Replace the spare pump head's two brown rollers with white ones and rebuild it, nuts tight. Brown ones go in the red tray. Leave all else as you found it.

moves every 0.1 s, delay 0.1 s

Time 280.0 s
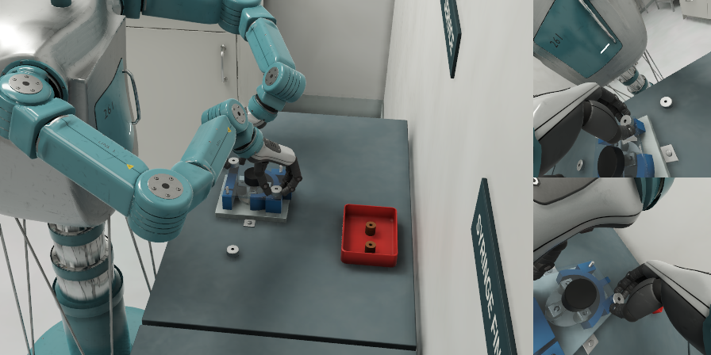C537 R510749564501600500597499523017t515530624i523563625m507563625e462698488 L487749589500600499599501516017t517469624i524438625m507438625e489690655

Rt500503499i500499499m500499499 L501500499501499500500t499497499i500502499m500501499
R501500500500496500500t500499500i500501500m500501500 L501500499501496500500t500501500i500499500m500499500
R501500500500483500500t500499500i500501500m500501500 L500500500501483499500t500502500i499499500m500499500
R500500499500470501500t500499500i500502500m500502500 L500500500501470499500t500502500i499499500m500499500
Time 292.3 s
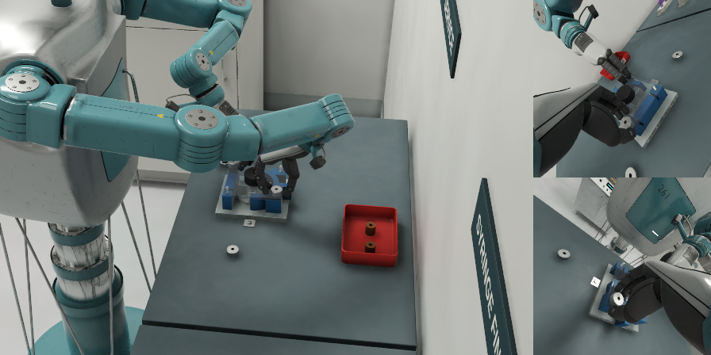C537 R510749564500600501405499530028t515525625i524568626m507568625e475691525 L487749589500600499407500537027t516474624i524432625m506432625e481701672

L500500500
hold
hold
Rt500503500i500496500m500498500 L500501500500501500500t500499500i500502500m500503500
R501500500500501500500t500506500i500494500m500495500 L500501500500502501500t500493500i500507500m500505500e501496502
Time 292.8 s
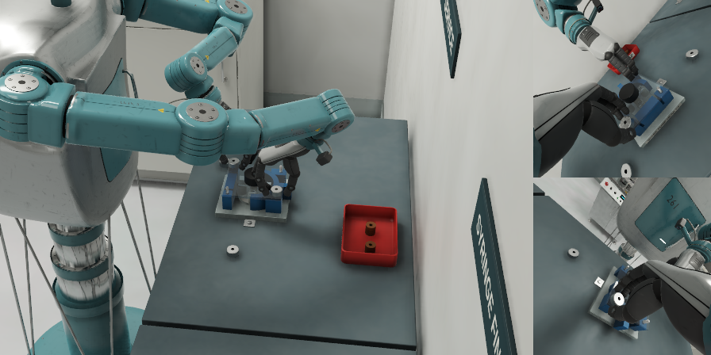C537 R510749564500600500403500522028t515525625i524568626m507568625e475690529 L487749589500600500404500529027t516474624i524432625m506432625e482704667

R501500500500502500500i499493500 L500500500500503501500t500491500i500510500m500505500
R500500500500506500500t500505500m500495500 L501500500500506500500t500501500i500505500m500506500
R500501500500517500500t500501500i499497499m500499500e500500479 L501500500500517500500t500499500i499500500m500501500
R501501500500530500500t501507498i499495498m500497499 L501500500500530500500t500492498i499502499m500503498
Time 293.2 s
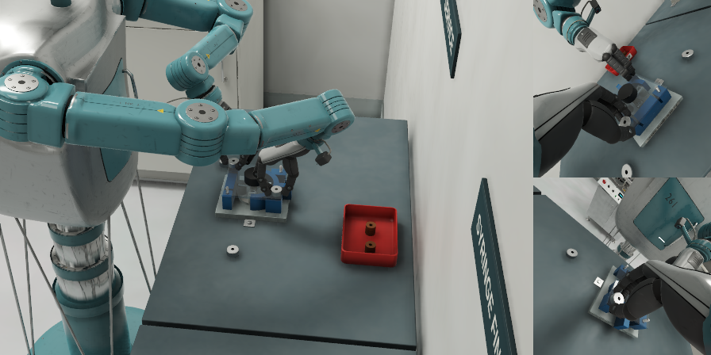C537 R510749564500600500404500526019t515530625i524564626m507564626e475690528 L487749589500600500406500533019t516472625i525439626m506437626e482702669

R501501499500544500500t501514495i499492497m499494497 L500501500500543500500t500484496i499505498m500504497e493477535
R500500499500552500500t502518494i498489497m499492496 L500500500500552500500t501481494i499507497m500507497
R500499500501551500500t502516495 L500500500500551501500i499507498e497468523
R501499500501546500500e482501452 L501500500499545501500t500483495i499508498
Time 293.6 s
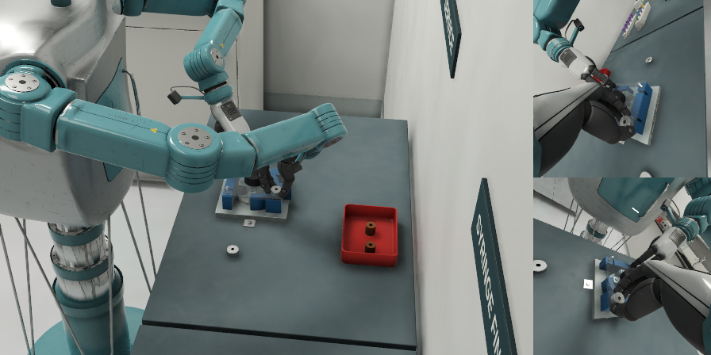C537 R510749564500600499433501575017t515532624i524563626m506564625e472692509 L487749589500600501440499580017t516470624i524438625m506438625e480694681

R501499500501542500500t502515495i498490497 L501499500499541501500
R501499500501540499500m500494498 L501499500499540500500
R501499500501539499500 L502500500500539500500
R501499500501539500500e488487476 L502499499500538500500e506509486
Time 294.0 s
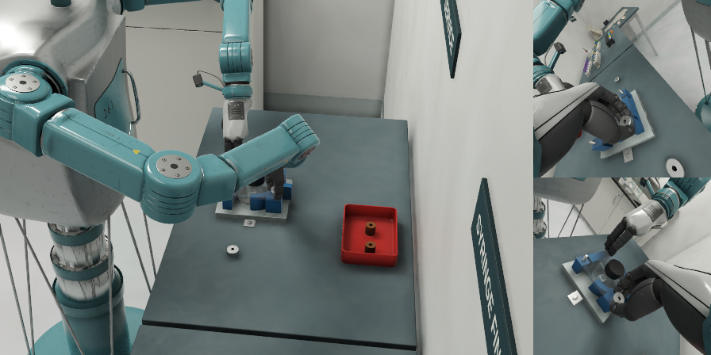C537 R510749564500600499491501600017t515531624i524563626m506563625e465692491 L487749589500600501498499600016t516470624i525438625m507438625e481683682

R501499500501539500500t502516495 L501499499500539500500e505522483
R501499501501538500500e492493487 L501500499499539501500
R500500501500539500500e491516493 L501500499500540501500
R500500501500543500500e490537500 L501499499500544500500
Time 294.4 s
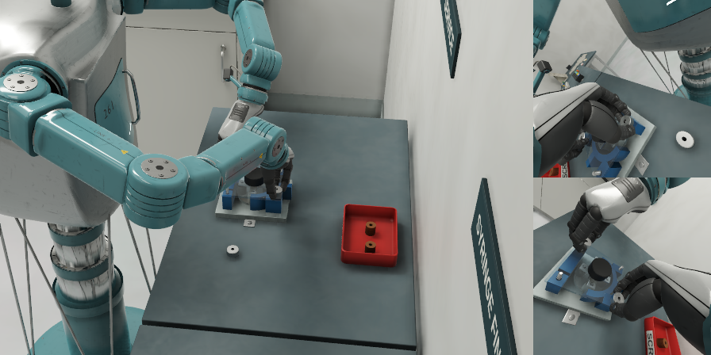C537 R510749564500600499545501589017t515531624i524563626m506563625e461687483 L487749589500600500551500586016t516469624i525438625m507438625e483689676

R501499500501547500500e493542508 L501499499500547500500
R502499500501545499500 L501499499500545500500
R502499500500540499500 L501499499501539499500
R502499500500527500500 L501499499501525499500
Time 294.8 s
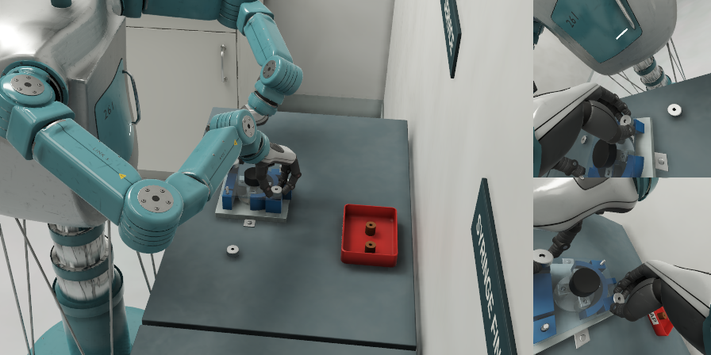C537 R510749564500600500589500545017t515531624i524562626m506563625e459701485 L487749589499600499593501538016t517469624i525438626m507437625e488691661

L501499499501511500500
hold
hold
Rt502515496i499493498m500495498 Lt499487496
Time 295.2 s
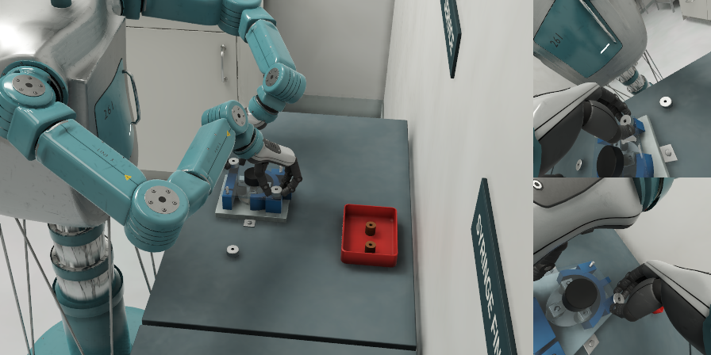C537 R510749564500600501597500523017t515531624i524562626m506563625e460704489 L487749589499600500599501516016t517469624i525437626m507437625e489691654

R501499499499497500500t501506498i500497499m500498499 L500499499500497499500t499495499i499504499m500503499
R501499499499484500500t500499500i500501500m500501500 L500499499500484499500t500501500i500499500m500499500
R501499499499471500500t500499500 L501500500500470500500t500501500m500499500e496499526
R500500500499460501500t499499500i499502500m500502500 L501500500501460500500t500501500i500498500m500498500
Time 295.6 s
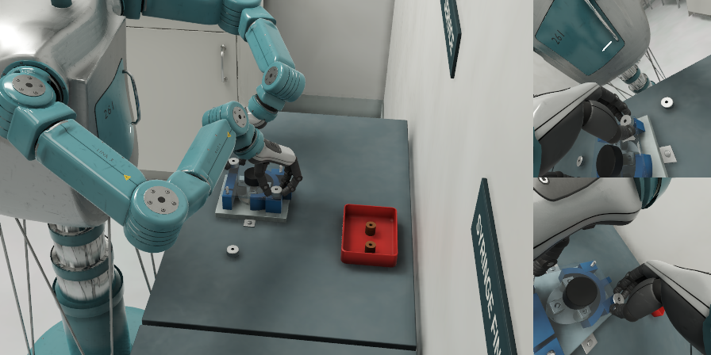C537 R510749564501600500595499532019t515529624i524563626m506563625e459703487 L487749589500600500597500525018t516470625i525437626m507436626e488691657

R500502500499453501500t499499500i500502500m500503500e503467488 L500500500501454500500t500502500i500498500m500498500
R501501499500453501500t499497500i500505500m500505500e509460494 L500500500500454500500t500504500i500496500m500496500
R502499498501457500500 L500500501499457500500t500504500i499496500
R501500499501460500500m500502500 L499500501499459500500t499502500i499498500
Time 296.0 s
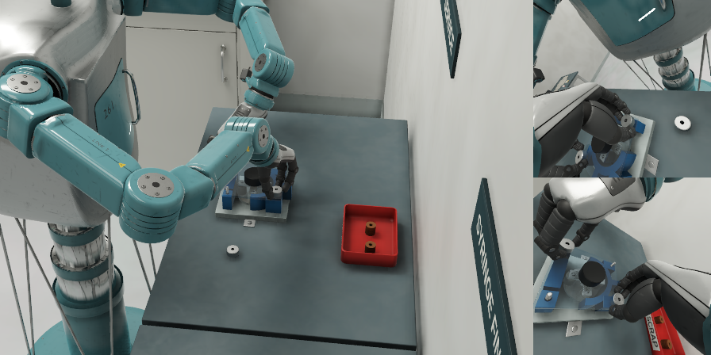C537 R510749564500600499557501582024t515527625i524566626m506567625e460691483 L487749589500600501564499577024t516473625i525433626m507433626e485690672

R500501500500460501500t501499499e511503516 L499500500499460500500e492488523
R500500500500459500500 L499500500500460501500e493493517
R501499500500459500500t501500500i500500499 L499500500500460501500
R500500500500459500500 L499500500500459500500
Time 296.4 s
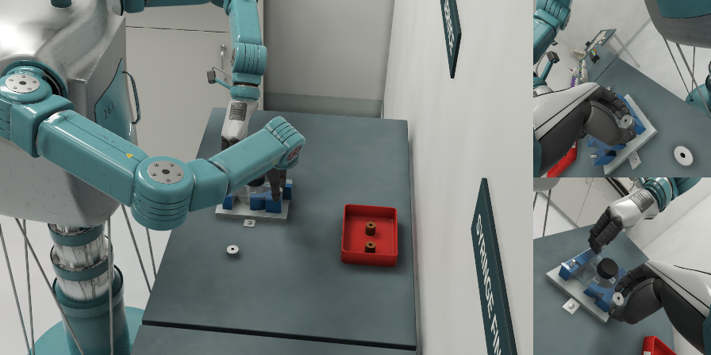C537 R510749564500600500502500600029t515525624i524569626m506569625e464691489 L487749589500600501510499600028t515475625i524431626m507431626e481686682

R500501501499457500500 L500500500500457500500
R500501501499455500500e519495546 L501500499500455500500
R501500500499450500500 L502500499500449500500i499500500
R501500500500447499500 L502500499499446499500
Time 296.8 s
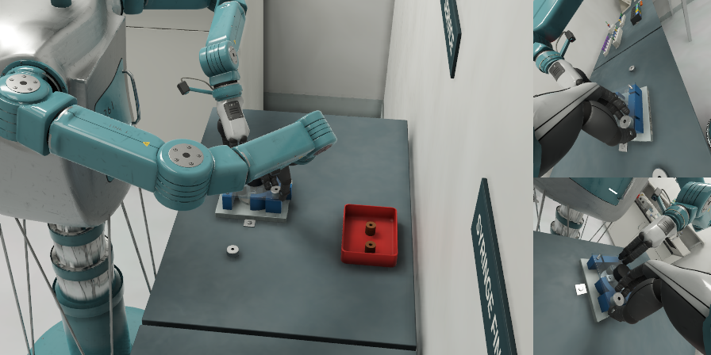C537 R510749564500600500443500582029t515525624i524569625m506569625e471692505 L486749589499600501450499587028t515475625i524432626m507431626e479692683

R500500500500452500500 L501500499499451499500i500500499
R500500500499462500500 L500499499500461499500
R500500499499478499500 L500500500501478499500
hold
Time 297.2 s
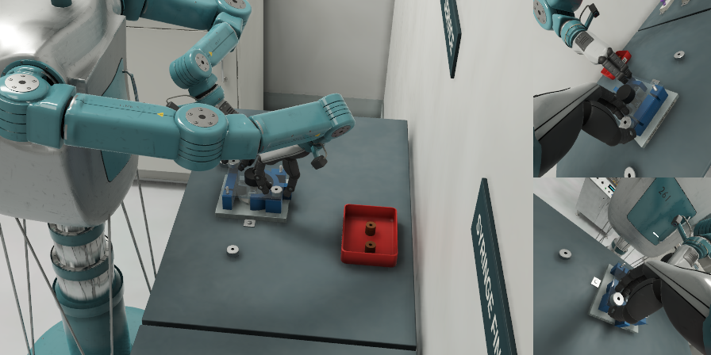C537 R510749564499600501404499529029t515525624i524569625m506569625e475690528 L487749589500600499406500535028t515475625i524432625m507431626e481704670

hold
hold
hold
hold
R500500500499501500500t500503500i500498500m500497500 Lt500496500i500502501m500504500
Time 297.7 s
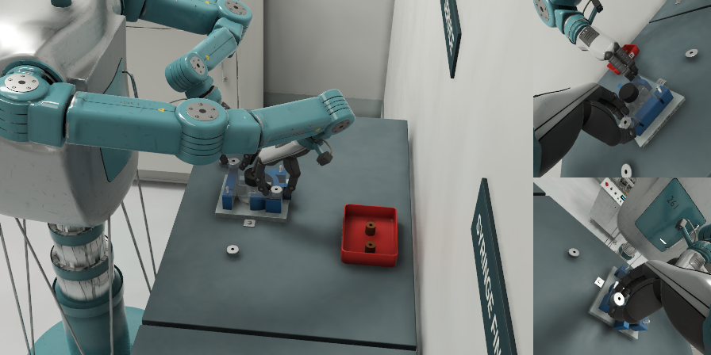C537 R510749564500600500402500522029t515525624i524569625m506569625e475690529 L487749589500600500404500529028t515475625i524432625m507431626e482705667

Rt500505500i500492500m500492500 L500500500500501501500t500494500i500507501m500506500
R500500500500502500500t500505500i500490500m500490500 L500500500500503501500i500510500m500506500
R500500500500506500500t500505500i500496500m500495500 L500500500500506500500t500500499i500507500m500506500
R501500500500518500500t500501500m500499500 L500500500500517500500t500496499i499502499m499502499
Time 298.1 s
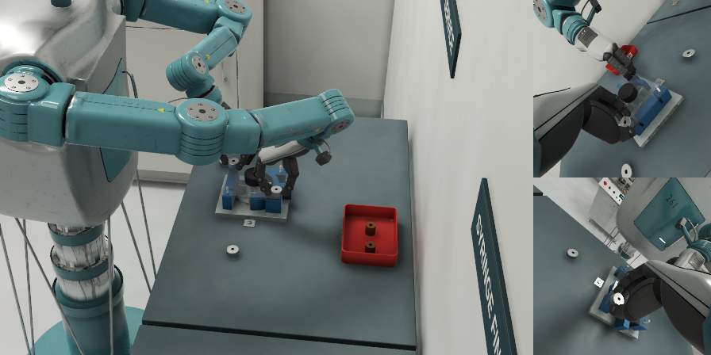C537 R510749564500600500403500524019t515529625i524563626m506563626e475690529 L487749589500600500405500532020t515472625i524438626m507436626e482704668

R502501500500530500500t501507498i499498499m500497498e497502464 L500500500500530500500t500489497i499504498m499504497e496483528
R501501499500544499500t501513496i498493498m500493497 L500500500500543500500t501483495i499506497m499506496
R501500499500552499500t501516495i498491497m499490496 L500500500500552500500t501481495i499508498m500507497
R500500499501552500500i498490497e482504442 L501500500499551501500t500483495i498507498e497466524
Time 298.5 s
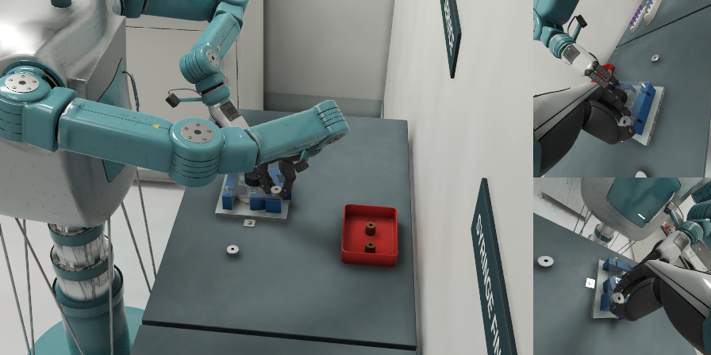C537 R510749564501600498426502568017t515531624i524563626m506563626e474691515 L486749589500600501432499573017t516470624i524439625m506437625e480698678

R500500500502547500500 L501499501499547501500m500508497
R501499500502544500500 L502500500499543500500
R501499500501542500500i499491497 L502500500499540500500i499508497
R501499500501540500500e486491472 L503499500500539500500
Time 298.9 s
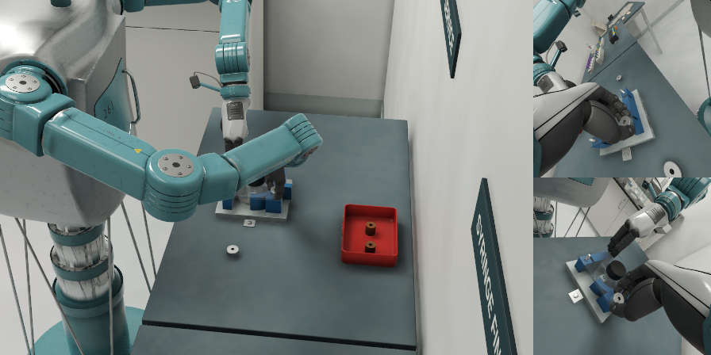C537 R510749564500600499485501599017t515531624i524563625m506562625e467692494 L486749589500600501492499600017t517470624i523439625m506438625e480686683

R501499500501539500500 L503499499500539500500e506511485
R501499500501538500500 L502499499499539500500e505523482
R500500500501538500500e492495487 L502499499499539501500t497484495m500507497
R500500500500540500500e491516493 L502499499500540500500
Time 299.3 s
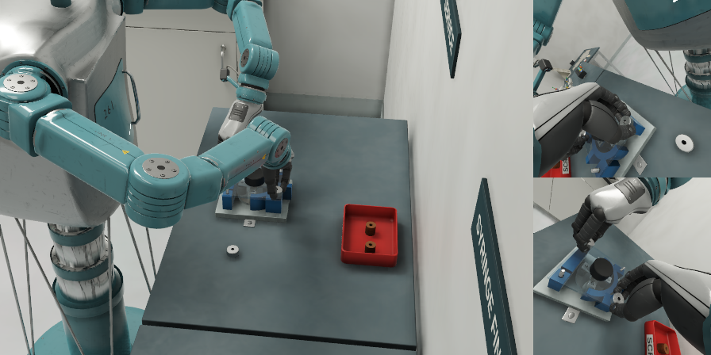C537 R510749564500600499540501592016t515531624i524562625m506562625e462687484 L487749589500600500547500588016t518469624i524438625m506437625e482689678

R500500501500544500500e490538501 L502499499500544500500
R501499500501547499500e493541509 L502499498500547500500
R501499499501545499500 L501499498500544500500
R501499500500539499500 L501499498500538500500
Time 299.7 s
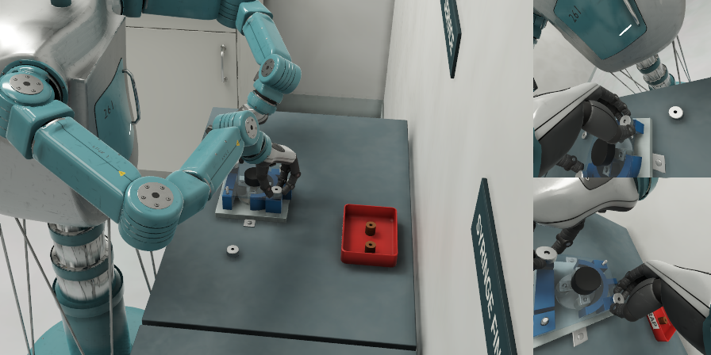C537 R510749564500600500587500550016t515531624i524562625m505562625e459699484 L487749589500600500590500543017t517469624i524438625m507437625e487691664

R501499500500524499500 L501499498500524500500t496485495
R501499500500510500500 L501499498500510500500
R501499499500502500500
hold
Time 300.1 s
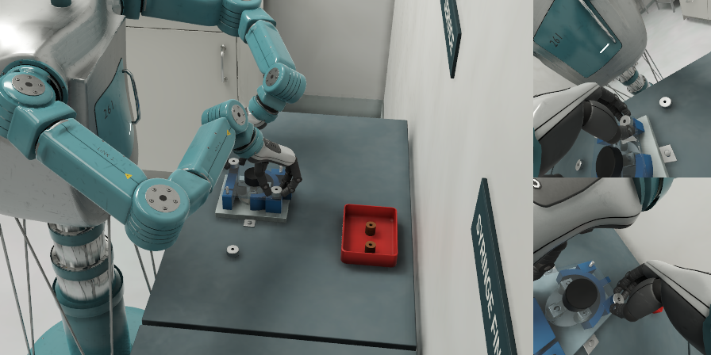C537 R510749564500600500597500522016t515530624i524562625m505562625e460704489 L487749589499600500599501516017t516469624i524438625m507436625e488691655

hold
R501499500500499500500t501509498i499496499m500496498 Lt498492498i499505499m500505499
R501499500500496500500t500501500i500499500m500499500 L500499498500497499500t500499500i500501500m500501500
R501499499500484500500t500499500i500501500m500501500 L500499498500484499500t500501500i500499500m500499500
R501500499500471500500t500499500i500502500m500502500 L500499498500470500500t500501500i500499500m500499500
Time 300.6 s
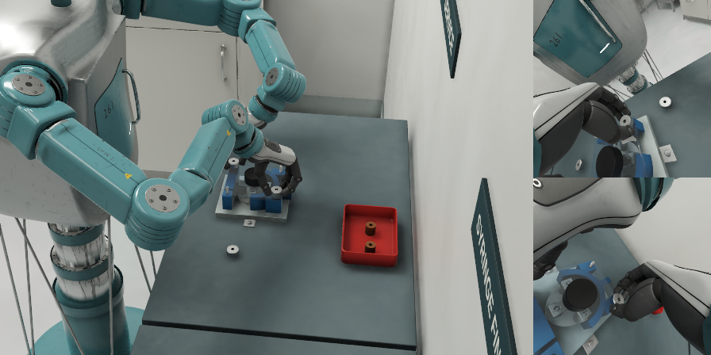C537 R510749564500600500597500525018t515529625i524562625m505562625e460703489 L487749589500600500598500517018t516470624i525437626m507436626e488691655

R500501500500460501500t499499500i500502500m500503500e496483484 L501500499501460500500t499502499i499498499m500498499e494499535
R499501500499454501500t499499500i500503500m500503500e503467487 L500500500500454500500t500502500i500498500m500497500
R500500499500454500500t499497499i500503500m500503500e508460494 L500500501500454500500t500503500i500497500m500497500
R501499499501457500500m500503500 L499499501499457501500t500502500i500498500
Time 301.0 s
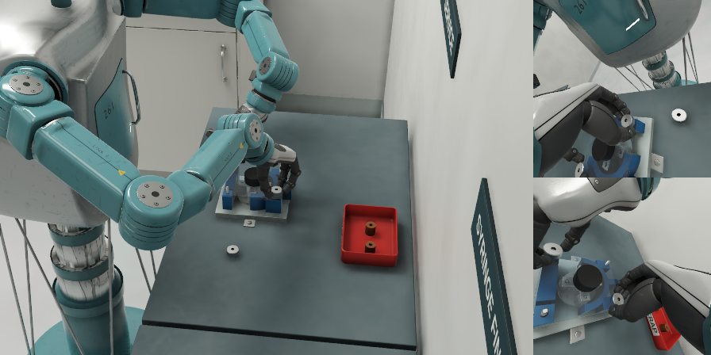C537 R510749564500600499571501571023t515527625i524565625m505565626e459695483 L487749589501600501575499566023t516472624i524434625m507434625e486691668

R501500499501459500500t500499500i500502500 L500499500499459501500i500498500
R500501500500459501500m501502500e510504516 L500500500500459500500i499499500
R500500500500458500500 L499500500500459500500
R500499501500458500500t501500500 L498500500500459501500t499501500e492505514
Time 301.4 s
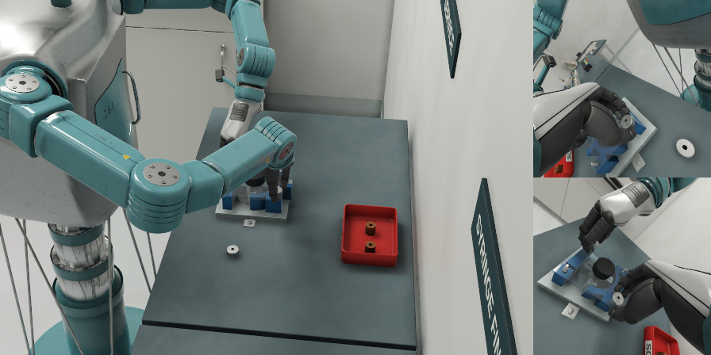C537 R510749564500600499517501599028t514525624i524567625m506568626e463690486 L487749589501600501523499597027t516474624i524432626m507432626e481688681

R500501501500457500500 L499500500500458501500
R501501501500457500500i499501500 L501500500500457500500
R500500500500455500500e519496545 L501500499500454499500
R500500500499449500500 L501500499500449499500
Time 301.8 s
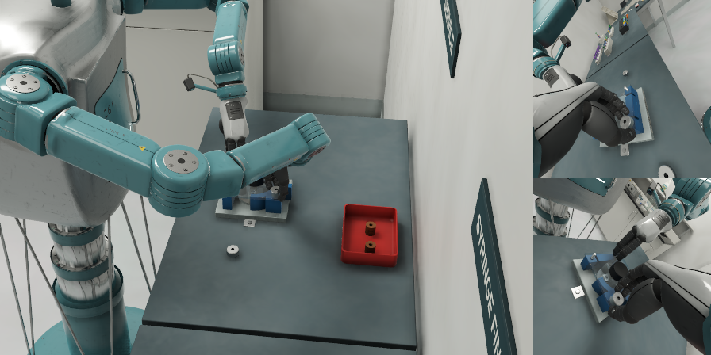C537 R510749564500600500456500590028t515525624i524568625m506569626e470693500 L486749589499600501464499593028t515475624i524432626m507432625e479692684

R501500500499447499500 L501499499499446499500
R500500500499452500500 L501499500499452499500
R500500499499464500500 L500500500500463499500e506516466
R500500499499481499500 L500500500501480500500
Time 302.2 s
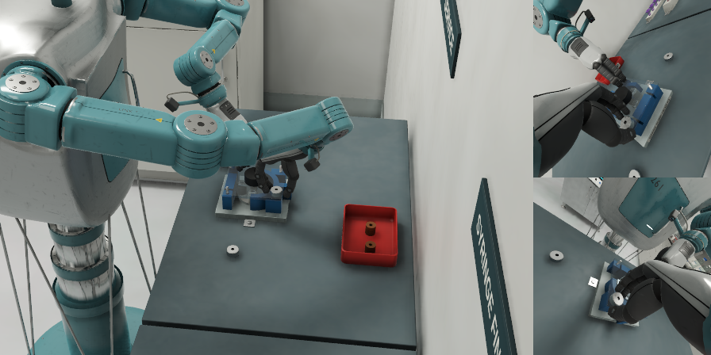C537 R510749564500600501408499539029t515525624i523569625m506569626e475691524 L487749589500600499411500546028t515475624i524432626m507432625e480704673

R501500499499493499500
hold
L500501500500500500500
hold
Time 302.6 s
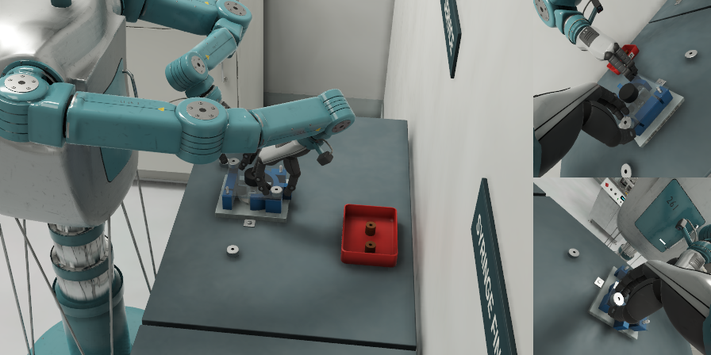C537 R510749564500600500402500522029t515525624i523569625m506569626e475690530 L487749589500600500404500529028t515475624i524432626m507432625e481705668

Rt500501500m500498500 Li500502500m500502500
R500500500500501500500t500505500i500494500m500494500 Lt500494501i500506500m500505500
R500501500i500490500 L500500500500501500500t500490501m500505500
R500501500500502500500t500505500i500495500m500494500 L500500500500502500500t500495500i500506500m500506500
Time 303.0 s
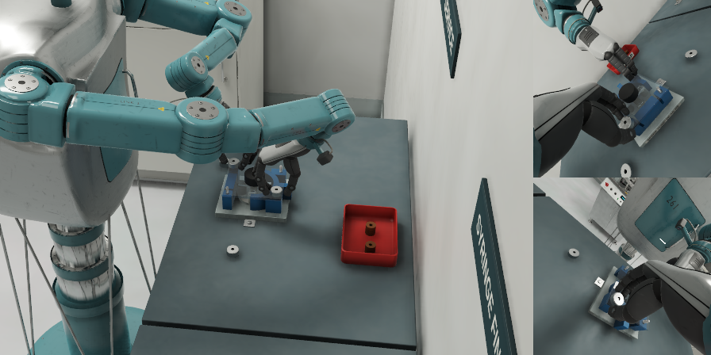C537 R510749564500600500402500522025t515526624i523567625m506566626e475690530 L487749589500600500404500529025t515474624i524434626m507434626e481705668

R500500499500504500500t500504500i500501500m500500499 L501500500500504500500m500501500
R501501499500514500500t500504499i500497499m500497499 L501501500500513500500t501491497i499504498m499504498
R501501499500526500500t501509497i499493498m500495497e498501468 L501501500500526500500t501484495i499506498m499506497
R500500500500540499500t502512496i499490497m499492497 L500500500500540500500t501479493i499507497m499508496
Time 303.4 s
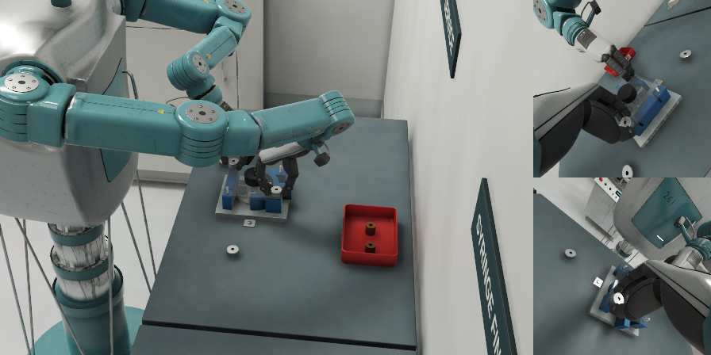C537 R510749564500600500405500531019t515530625i524564626m507565626e475690527 L487749589500600500407500538019t515472625i524438626m507437626e481704670

R500500499500551500500t502513496m499491497 L501500500500551500500t500481494m500507497
R501500499501552500500t502515495i498491497e483505441 L501500500500552500500i499508497e496468527
R501499499501548500500m500492497 L501500500499548500500e502464512
R500499499501545500500 L501500500499544501500
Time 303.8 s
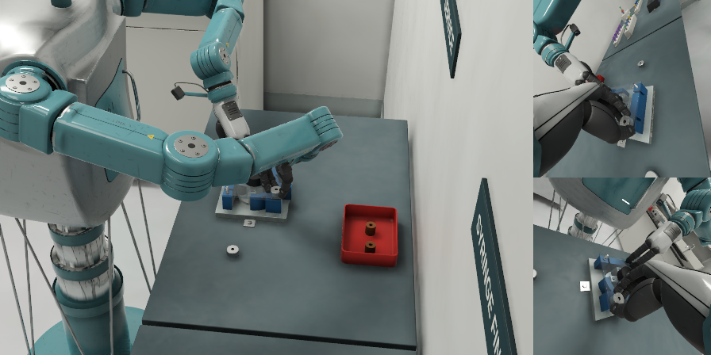C537 R510749564500600499444501583017t515531624i524563625m506563625e471692505 L486749589500600501450499587017t516470624i524438625m506438625e479694683

R500499500501542500500 L502499500499542501500
R501499500501541500500 L502499499499540500500
R501499500501540500500e487487475 L502499499499540500500e507505485
R500499500501539499500 L501499499500540500500
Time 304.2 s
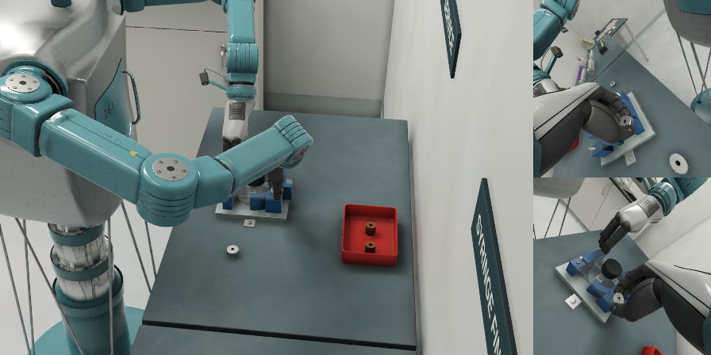C537 R510749564500600499503501600017t515531624i524563625m506563625e464691489 L487749589500600500510500600016t516469624i524438625m506438625e481685682

R500499500501539500500e492492487 L501499499500539500500
R499500500501539500500e491512492 L501499499500540500500
R500500501500543500500e490534499 L501499499500543500500
R501499500500547500500e493542508 L501499498500546500500
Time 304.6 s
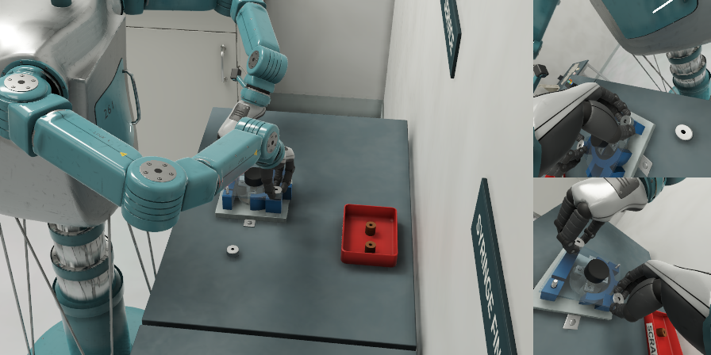C537 R510749564500600499556500583017t515531624i524562625m506563625e461689483 L487749589500600500562500578016t517469624i525438625m506437625e485689673

R501499500501546500500 L501499498500545500500t498483494
R501499500501541499500 L501499499500540500500
R501499500500527499500 L500499499500527500500
R501499500499512500500 L500499499501512500500
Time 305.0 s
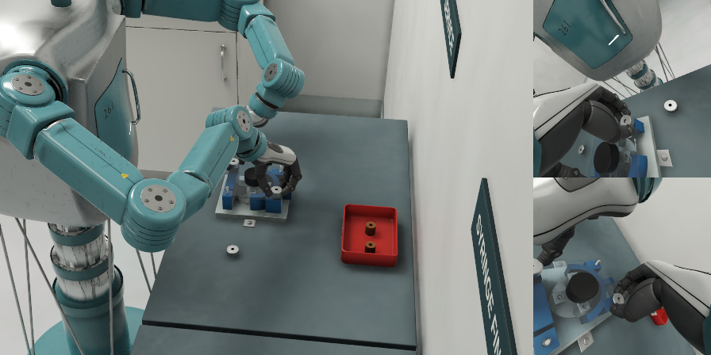C537 R510749564500600500594500533017t515530624i524562625m506562625e459702487 L487749589500600500596500526016t517469624i525437625m506437625e488690657

hold
Lt497484495
R501499499500500500500
Rt502511497i499495498m500495498 Lt498490497i498506498m500505498
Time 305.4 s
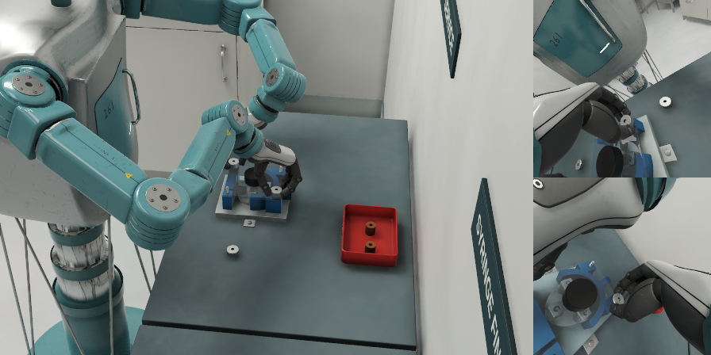C537 R510749564500600499597500523017t515530624i524562625m506562625e460703489 L487749589499600500599501516016t516469624i525437625m506437625e489690654

Rt500503500i500499500m500499500 Lt500497500i500501500m500501500
R501499500500495500500t500499500i500501500m500501500 L500499499500495500500t501501500i500499500m500499500
R500499500500481500500t500499500i500502500m500502500 L500499499500482500500t501501500i500499500m500499500
R500500499500468501500t500499500i500502500m500502500 L500500499500468500500t500502499i500498499m500498499
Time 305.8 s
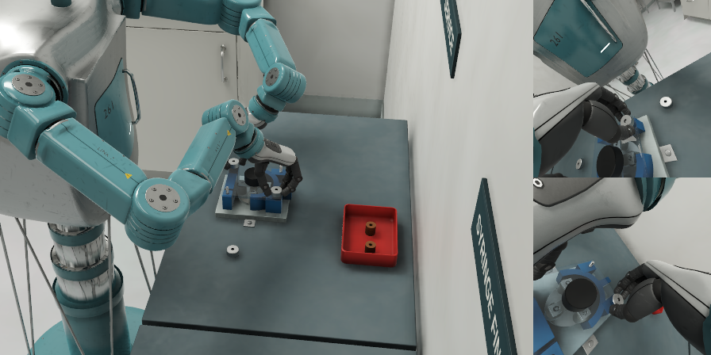C537 R510749564501600500597500526019t515528625i524563625m506563625e460703489 L487749589500600500598500519019t516470625i525436626m507436626e489690655

R499501499499458501500t500499500i500503500m500503500e497480484 L500500500500458500500t500502500i500498500m500498500e493498538
R499501500500453501500t500498499m500503500e504464488 L500500501501454500500t500503500i500497500m500497500
R500500500501455500500i500502500e508462496 L500500501500455500500t500502500i500498500
R502499499501459500500t500499500m500502500 L499500501500458500500
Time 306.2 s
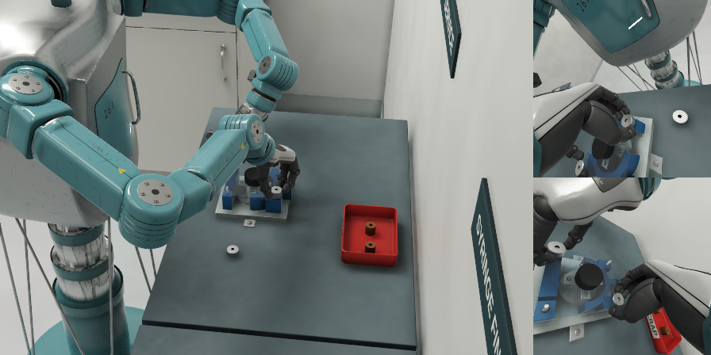C537 R510749564500600499568501574024t515527624i524566625m507566625e460694483 L487749589500600501573500568024t516473624i525433625m507433625e486690669

R501500499500461500500i500502500 L499500500500460500500t499501500i499499500
R500501500500461500500e510505515 L500500500500461500500
R500500500500460500500m500501500 L500500500499461500500e492498518
R500499501500459500500 L499500500499460501500
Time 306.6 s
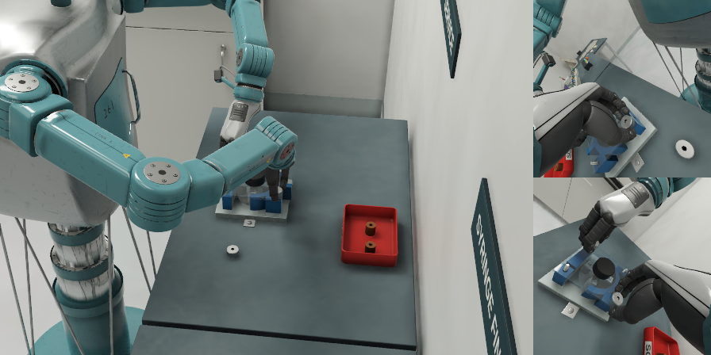C537 R510749564500600499516501599027t515526624i524568625m507568625e463690486 L487749589501600501522499597027t516474624i524432625m507432625e482686680

R499500501500458500500 L499500500500459501500
R500501500500457500500 L500500500500457500500
R501501500500455500500e519496546 L501500499500454499500
R500501501499449500500 L501499499500448499500
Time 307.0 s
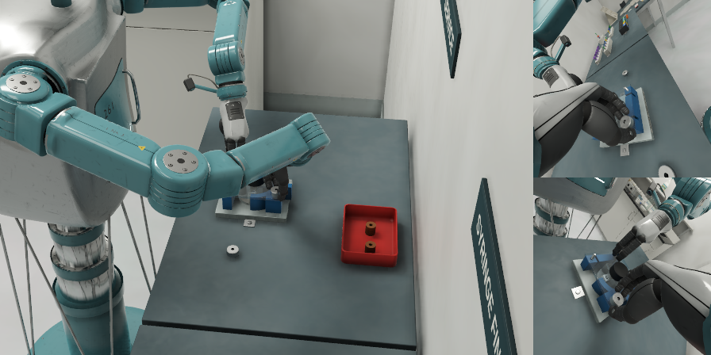C537 R510749564500600500457500590028t515526624i524568625m507568625e469693500 L486749589499600501464499593027t515474624i524432625m507432625e479690684

R500500500499447499500 L502499499500446499500
R500500500499452500500 L501499499499452499500
R501500499499464500500 L500500499500463499500
R500500499499480499500 L500500500500480500500
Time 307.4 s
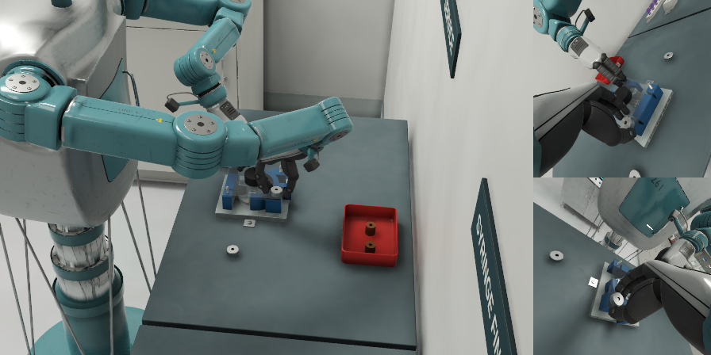C537 R510749564500600501408499539028t515526624i524568625m507568625e475690524 L487749589500600500411500545027t515474624i524432625m507432625e481702672

hold
R501500499
R501500500
Rt500501500m500499500 Lt500499500m500501500
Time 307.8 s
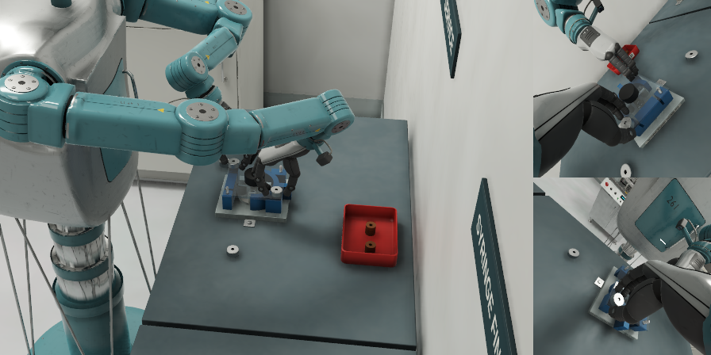C537 R510749564500600500402500522028t515526624i524568625m507568625e475690529 L487749589500600499404500529027t515474624i524432625m507432625e482705668

Rt500505500i500494500m500495500 Lt500495500i500506500m500505500
R500500500499501500500i500490500 L500501500501501500500i500510500
R500500500499502500500t500505500i500496500m500495500 L500500500501502500500t499500500i500505500m500505500
R501500500500504500500t500501500i500501500m500494500 L500500500500504500500t500501500i500505500m500505500
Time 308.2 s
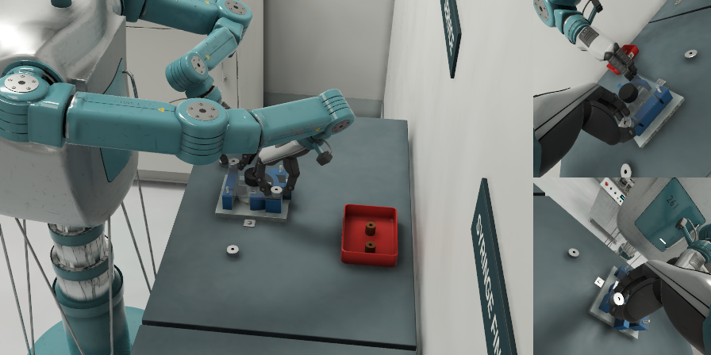C537 R510749564500600500403500523020t515529624i524564626m507565626e475690530 L487749589500600500404500530021t515472625i524437625m507436625e482705668

R501501499500514500500i499497499m500499499 L500500500500513500500t500497500i500502500m500501500e499491514
R500501500500526500500t501507498i499493499m500496498 L500501501500526500500t501489498i499504499m500502499
R500500499500540499500t502514496i498490497m499493496e494504450 L500501500500540500500t501485496i499505498m499504498
R501500499501551499500t502516495i498490497m499491496 L500501500500551501500t501486496i499506498m499505498
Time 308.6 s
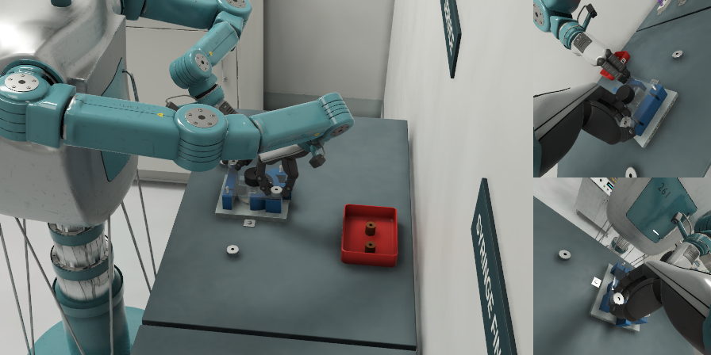C537 R510749564500600499409501541019t515530624i524563626m507564626e475691523 L487749589500600501412500548018t516472625i524439626m507438625e481701673

R501500499501553500500e484503440 L500500500500552501500t500485495i499508497m500506497e496469527
R501499500501548500500m500492497 L501500500499547501500t500484495i498509497m500507497e501466514
R501499500501544500500 L501500500499544501500
R501499500502542500500 L502500500499541500500t501484495
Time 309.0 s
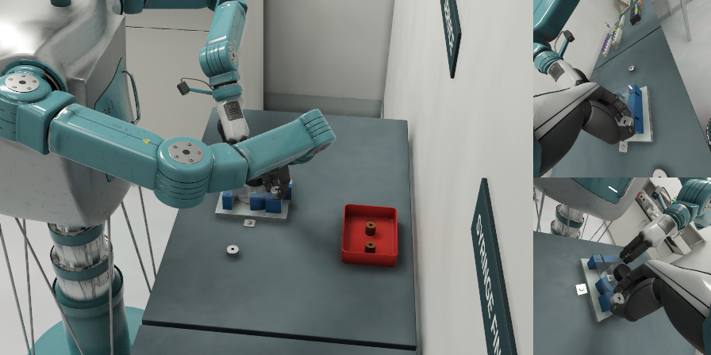C537 R510749564500600498458502591017t514531624i524563626m506563625e470692500 L486749589500600501466499594016t516470624i524439625m506438625e480689683

R501499500502541500500 L502500500500539500500
R501499500501540499500e487486474 L502499500500538500500
R501499500501539499500 L502499500500539500500e506513483
R501499500501538500500t502513496m499493497e492490486 L501500500499539500500
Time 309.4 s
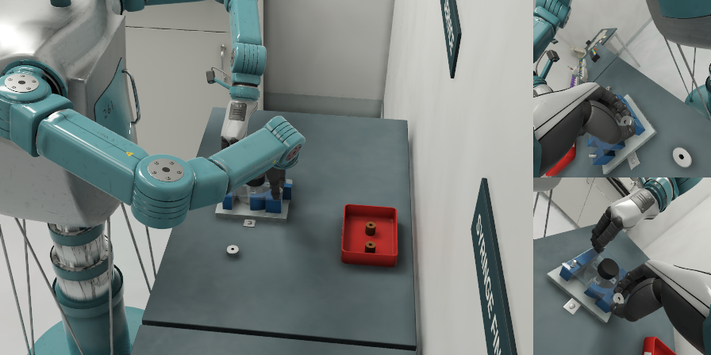C537 R510749564500600499516501599017t514531624i524562626m507563625e463689487 L487749589500600501522499597016t517470624i524439626m506438625e482684680

R500500500500539500500t502515495m499492497e492511492 L501500499500540500500
R500500501500542500500t502513496i499492497m499494497e490533497 L501500499500543500500t498485495
R501499500501547500500t503510497i499493498m500495498e492542506 L501499499500547500500
R502499499501546499500t505511497m500494498 L501499499500546500500
